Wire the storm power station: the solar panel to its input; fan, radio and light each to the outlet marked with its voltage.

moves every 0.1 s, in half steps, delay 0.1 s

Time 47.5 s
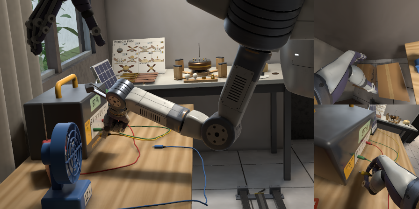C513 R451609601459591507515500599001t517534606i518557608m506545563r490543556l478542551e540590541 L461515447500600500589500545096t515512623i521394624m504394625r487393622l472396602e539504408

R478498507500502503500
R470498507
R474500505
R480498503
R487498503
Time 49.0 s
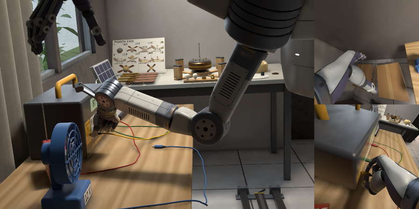C513 R442608603458590507517500599001t517535606i523557609m506545563r490543556l478542551e533586542 L461515448500600500589500545096t515512623i521394624m504394625r487393622l472396602e539504408

Ri499484489
R499502498500500500500t504515493
hold
hold
hold
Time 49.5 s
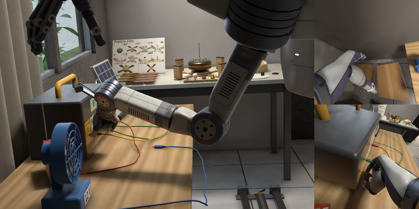C513 R442608603458590507516500599001t516535606i519556608m506545563r490543556l478542551e533586542 L461515447500600500589500545096t515512623i521394624m504394625r487393622l472396602e539504408

R492500496
R484500495t505522487i505479484l501500501
R478500494t506527482i506475478
R477500493t507527481i507474477
R481498492t507527481i507473477
hold
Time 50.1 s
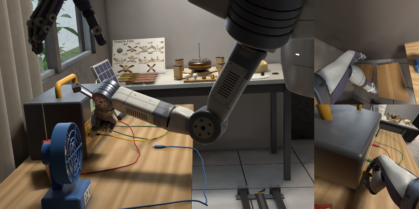C513 R440608602458591507517500599000t515537605i518558609m506545563r490543556l478542551e531586542 L462515448500600500589500545096t515512623i521394624m504394625r487393622l472396602e539504408

hold
R484498495
Rt506525480
hold
R489498496
R497498500
R503498500
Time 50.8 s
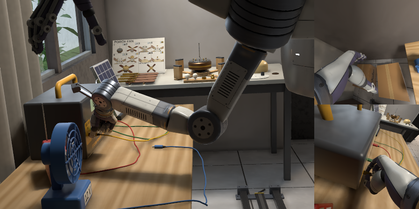C513 R440608602458590507517500599000t515538605i518559609m506545563r490543556l478542551e531586542 L461515447500600500589500545096t515512623i521394624m504394625r487393622l472396602e539504408

R507498502
R508498501
R507498502t506524481i507473478m500500499l500500499
hold
Rt506525480i507472477
hold
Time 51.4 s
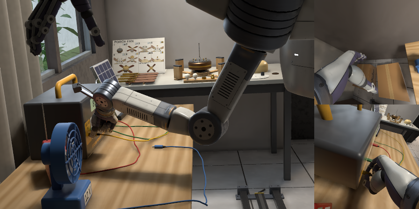C513 R441608602458590507516500599000t516538606i518558609m506545562r490543556l478542550e532586542 L461516447500600500589500545096t515512623i521394624m504394625r487393622l472396602e539504408

Rt504521485i505477484
Rt501508496i501491496
R504500502t500499500i500501500
R503500500t500497500i499504500
Rt500496499i499505499
R499502498t501492500i499508499m500499505r500498504l501498502
Ri499505499m500498507r500499503l501498505
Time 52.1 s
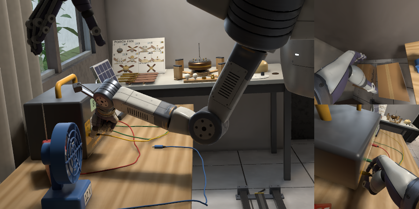C513 R441608603458590507516500599005t516533606i518562608m506545562r490543556l478542550e532586542 L461515447500600500589500545096t515512623i521394624m504394625r487393622l472396602e539504408

Rt501497501i500502500m500498508r500498507l500498504
R500496500t501498500i500501500m500500506r500500504l500499506
R504482499m500500505r500500504
R514468499r500500502l501500504
R544464494m500500502r500500502
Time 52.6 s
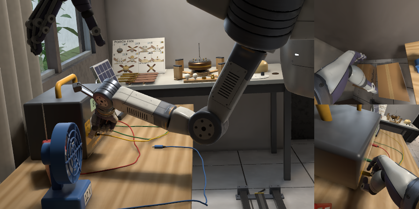C513 R441606602458590507516500599013t517527606i517567608m506543573r490542563l478539558e532586542 L461515447500600500589500545096t515512623i521394624m504394625r487393622l472396602e539504408

R574468489e552524493
R597480492r500499501e576532497
R608492500r500499501e601532523
R610504509498502501500e618524549
R611510516e628514558
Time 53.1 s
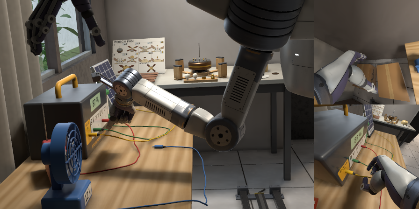C513 R462601602457590507516500599013t517527606i517567608m506543574r490541565l479539559e552593546 L461516447500600500589500545096t515512623i521394624m504394625r487393622l472396602e539504408

R609512520r500500501e633500565
R609512520501500502500e639486570
R610512522e645470575
R609516520e643456569
R595524518498502501500e625448555
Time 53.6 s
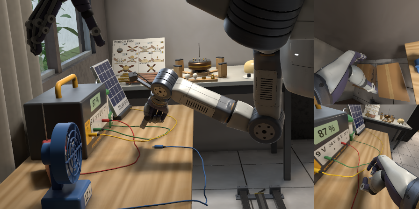C513 R489604607456589508517500598013t517527606i517567608m506543574r490540566l479539560e586588563 L461516447500600500589500545096t515512623i521394624m504394625r487393622l472396602e539504408

R579536515e608446543
R547544509e570456532
R521548504e538470526
R503538500e512486516
R500524500
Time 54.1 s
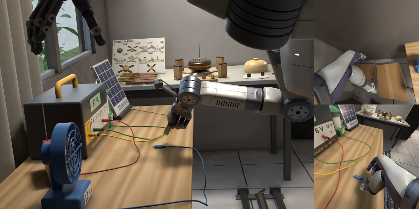C513 R502613610456589508518501598013t517527606i517567608m506543574r490540566l479539560e602579571 L461515447500600500589500545096t515512623i521394624m504394625r487393622l472396602e539504408

hold
R500502500
hold
hold
hold
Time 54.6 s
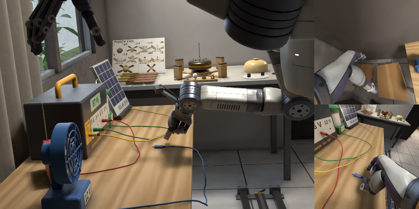C513 R502615610456589508518501598013t517527606i517567608m506543574r490540566l479539560e602579571 L461515447500600500589500545096t515512623i521394624m504394625r487393622l472396602e539504408

R491508502t500501500i500498499
R483516501t500504499i501496498m500500498r500500498l500500499
R471530502501500502500t500501500i500499500m500501500r500499500l500499500
R468538504t500503499i500497499m500500499r500500499l500500499
R474540502t500499501i500501501m500500501r500500501l500500501
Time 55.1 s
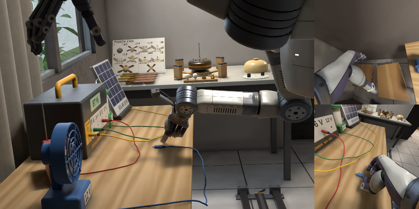C513 R498620610455589508518500598010t517529606i518565607m506544573r490540566l479539559e597582570 L461515447500600500589500545096t515512623i521394624m504394625r487393622l472396602e539504408

R486534501500498500500t500501500i500498500r500501500l501500500e487504500
R494524502t500500501i500500501r500500501l500500501
R498514501m500500501
R500506500
hold
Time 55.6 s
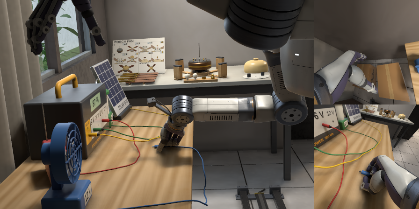C513 R495626610455589508517500599009t518530607i518564608m506543574r490540566l478539560e596582570 L461515447500600500589500545096t515512623i521394624m504394625r487393622l472396602e539504408

R500502500
Rt500505500i500495500
hold
Ri501495500
Ri501495500
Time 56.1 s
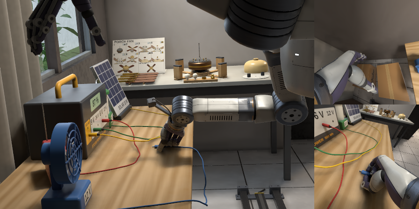C513 R496626610455589508517500599003t518534607i518560608m506543574r490540566l478539560e596582570 L461515447500600500589500545096t515512623i521394624m504394625r487393622l472396602e539504408

Rt500499500i500499500
Rt500500499i500497499m500500499r500500499l501500499
Rt500504498i501494497m500500497r500500497l501500497
Rt500506497i501493497
Rt500505498m500500497r500500497l501500497
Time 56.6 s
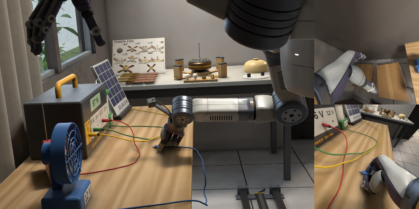C513 R496626610455589508517500599001t518534606i519557607m506543572r490540564l479539558e596582570 L461515447500600500589500545096t515512623i521394624m504394625r487393622l472396602e539504408

Rt500503499i500497499m500500497r500500497l501500497
Rt500502499m500500497r500500497
Rm500500497l500501498
Rm500501498r500501498
R500500500t500503498i501496498
R500490500t500506497i501494497m500501498l500501499
